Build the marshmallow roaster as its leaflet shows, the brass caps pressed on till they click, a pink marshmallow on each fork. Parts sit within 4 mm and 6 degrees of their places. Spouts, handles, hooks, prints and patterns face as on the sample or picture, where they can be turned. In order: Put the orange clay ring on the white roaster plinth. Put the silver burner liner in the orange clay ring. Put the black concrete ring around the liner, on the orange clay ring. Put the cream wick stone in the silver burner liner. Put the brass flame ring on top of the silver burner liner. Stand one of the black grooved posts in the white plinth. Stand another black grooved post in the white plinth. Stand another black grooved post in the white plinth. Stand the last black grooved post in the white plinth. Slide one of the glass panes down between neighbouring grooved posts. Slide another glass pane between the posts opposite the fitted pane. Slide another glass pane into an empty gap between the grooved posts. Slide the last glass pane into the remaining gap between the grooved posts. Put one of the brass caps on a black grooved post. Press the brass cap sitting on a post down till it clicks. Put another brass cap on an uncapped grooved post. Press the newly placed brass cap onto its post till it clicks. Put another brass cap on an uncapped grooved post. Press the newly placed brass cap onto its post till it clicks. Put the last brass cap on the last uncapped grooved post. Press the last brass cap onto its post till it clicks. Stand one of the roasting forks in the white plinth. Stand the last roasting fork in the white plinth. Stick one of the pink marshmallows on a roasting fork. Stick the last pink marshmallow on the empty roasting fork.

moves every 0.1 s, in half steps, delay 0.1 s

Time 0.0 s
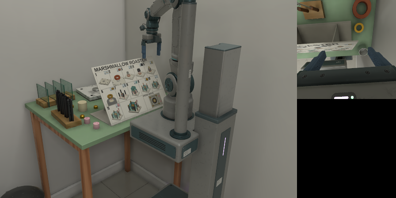C522 R508590632500600500569500572110e538506554

hold
R500496500
R500484500e500484500
R500466500e500466500
R500450500e500454500
R500444500e501454498
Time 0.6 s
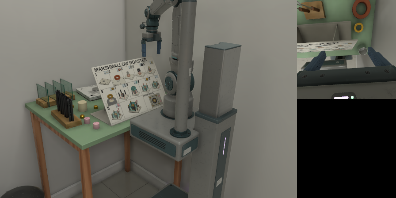C522 R508586632500600500569500572110e538503554

R500446500e501454498
R500452500e500454500
R500458500e499454502
R500456500e500454500
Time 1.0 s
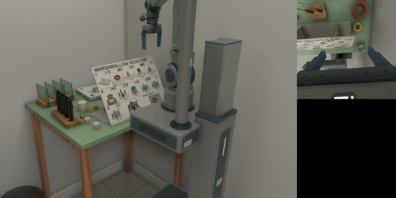C522 R508576632500600500569500572110e539494553

R500454500e500454500
R500456500e500454500
R500468500e498454503
hold
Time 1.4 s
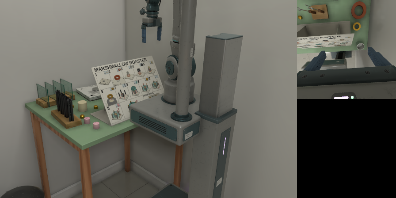C522 R508566632500600500569500572110e538482554

hold
R500500500
hold
hold
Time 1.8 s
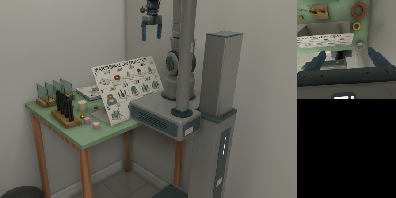C522 R508565632500600500569500572110e538481554

hold
R497500515
R494500533
R493508556
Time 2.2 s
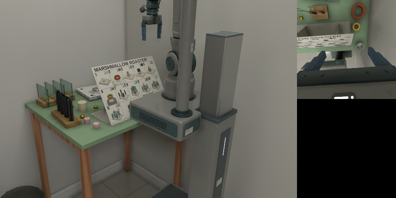C522 R507565634500600500570500572110e537481556

R490520571
R489542580
R488562581
R489580575
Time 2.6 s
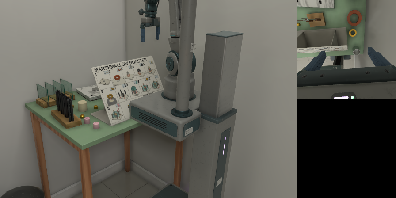C522 R505570647500600500569500572110e532483567

R492588565
R492596553
R494600547
R494604540
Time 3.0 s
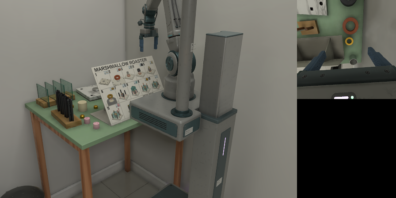C522 R503588660500600499569500572110e525489583

R493604534
R495606528
R496606524
R498608520
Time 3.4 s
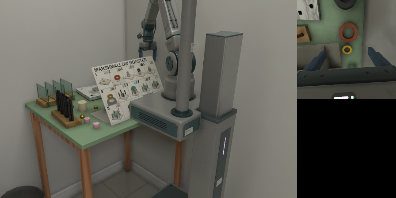C522 R502612667500600500569500572110e518499600

R497608515
R498610511
R499608509
R501594506
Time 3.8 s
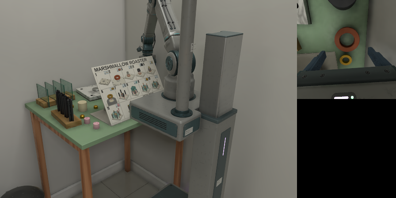C522 R502634670500600500569500572110e515511612

R501576503
R498552499
R498534499
R500516500
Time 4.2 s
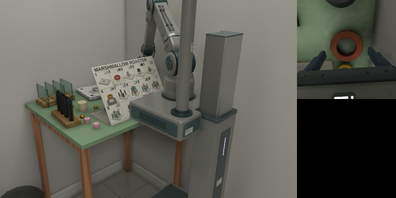C522 R501645670500600500569500572110e513517618

hold
hold
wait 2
R500514500
R499530502498498499500
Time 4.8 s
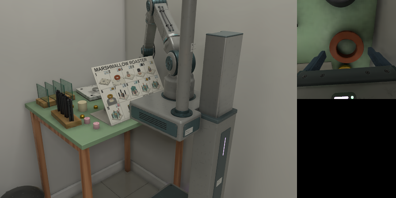C522 R501647670500600500569500572110e513518619

R499538502
R500534500
R501524498
R501516498
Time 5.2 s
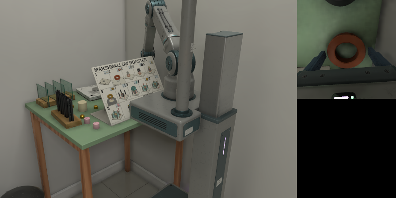C522 R501653670500600499569500573110e512522622

R500508500
R500504500
hold
R500500500500500500460
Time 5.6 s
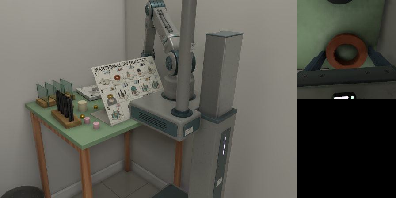C522 R501655670500600499569500572110e512524623

R500500500500500500460
R500500500500500500460
R500500500500500500490
R500496500500500500490
R500484500500500500490
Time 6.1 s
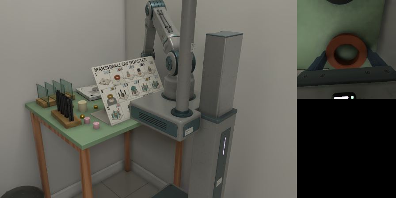C522 R501655670500600499569500572098e512524623

R497466501
R487446505
R470432511
R444428517
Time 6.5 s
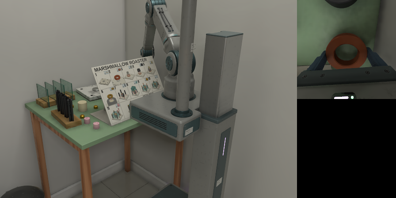C522 R500648671500600499569500572098e512520620

R422436521
R402454522
R394474519
R388488510
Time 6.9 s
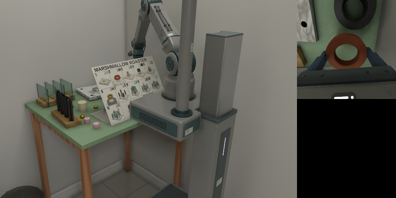C522 R481636675501600499569500572098e504519615

R388496503
R387500495502500501500
R388502486
R389504477
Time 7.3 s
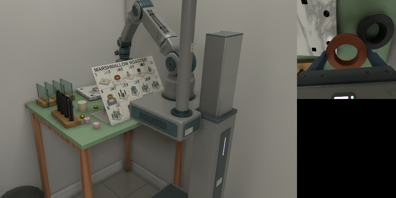C522 R462636675501600499569500572098e495524614

R393506468
R396506460
R398506451
R403510443
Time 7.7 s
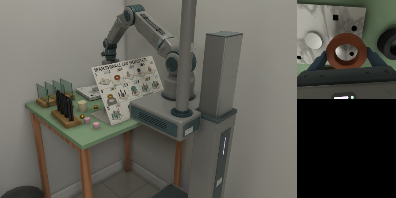C522 R438637667501600499569500572098e482531609

R408512439
R427516444
R443518456
R469524474
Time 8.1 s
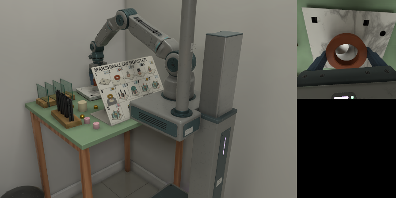C522 R424640657501600500569500572098e475534604

R488524489
R500516500
hold
hold
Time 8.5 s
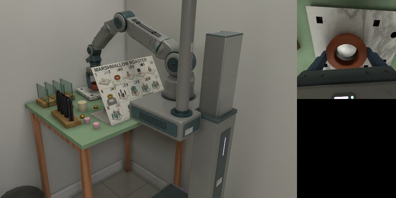C522 R421644655500600500569500572098e472538603

hold
R500500500
R500506500
R499510502
R501512503
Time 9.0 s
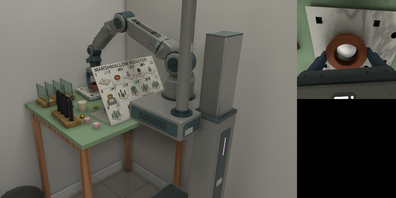C522 R421645655500600500569500572098e472538603

R501508503
R500508500
R500506500
R500508500
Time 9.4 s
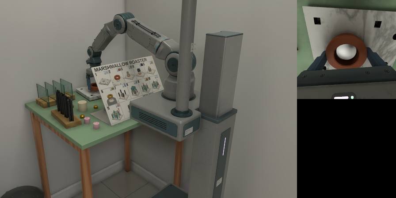C522 R421647655500600500569500572098e472540604

R500508500
R501508498
hold
R500502500500500500512
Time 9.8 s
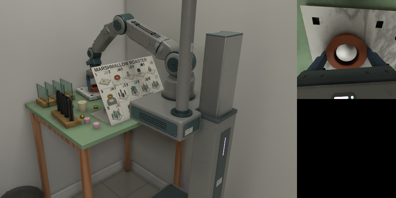C522 R421649655500600500569500572098e472541604

hold
hold
hold
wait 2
R500484500
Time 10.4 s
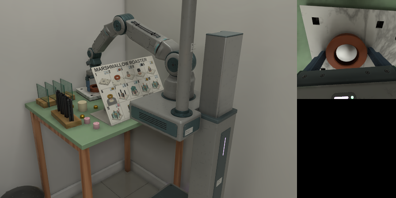C522 R421649655500600500569500572110e471541604

R501466498e501478488
R503438499
R505422496
R512402494
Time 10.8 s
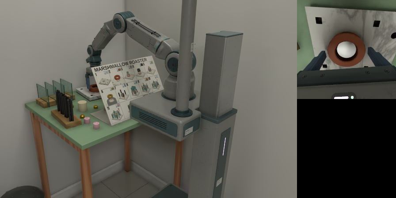C522 R421643655500600500569500572110e472537602

R519392486
R531388480498498499500
R539392476498498499496
R549400471
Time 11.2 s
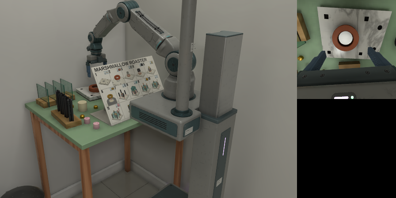C522 R425622653500600500569500573110e478523597

R557404467499498497495
R567410463498498496500
R572416462498498496495
R582426462497498498500
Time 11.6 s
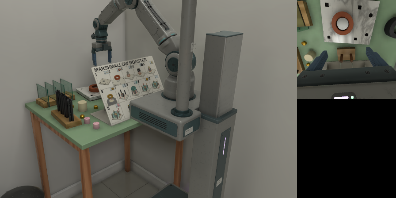C522 R435603646501600499568500574101e489507589

R589434459497498498494
R596442459497498498500
R599450462498496496493
R604460462498496496500
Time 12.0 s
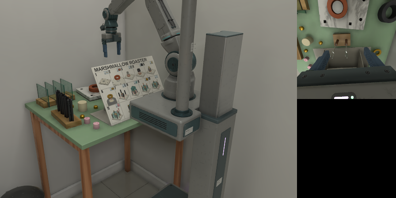C522 R455588637503600498566500575082e507491577

R607470465496496495494
R612480468
R616490473496498495497
R615500478
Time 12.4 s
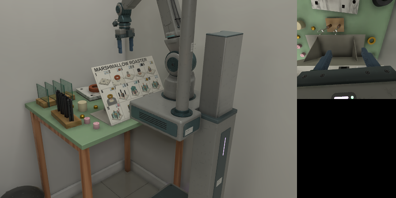C522 R477583631505600496565500576073e521485568

R614508479497496498500
R615518485497496498500
R614526489498496496500
R612536492498498496500
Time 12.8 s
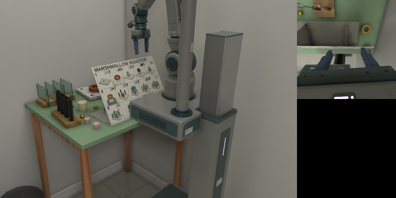C522 R497584627506600495563500578074e529482563

R607542496498498496500
R605552500498496496500
R600560503498496496500
R594570504
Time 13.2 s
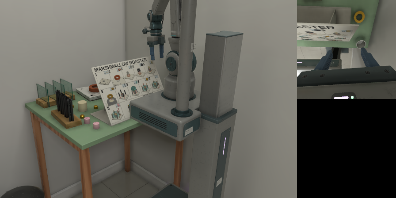C522 R521594626509599493561500579074e533482564

R588576507498498496500
R578586507
R568594508
R556602507498498499500
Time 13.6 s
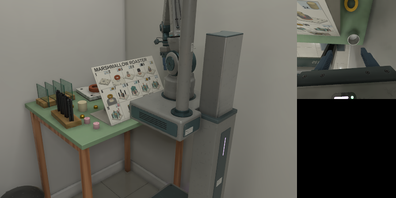C522 R536608627510599492560501580074e530484574

R544602506
R527594504
R513578502
R504556501
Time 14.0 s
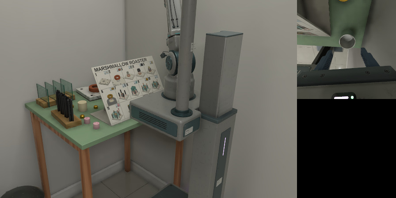C522 R545628628511599491559501581074e528493593

R502536501
R500518500
hold
hold
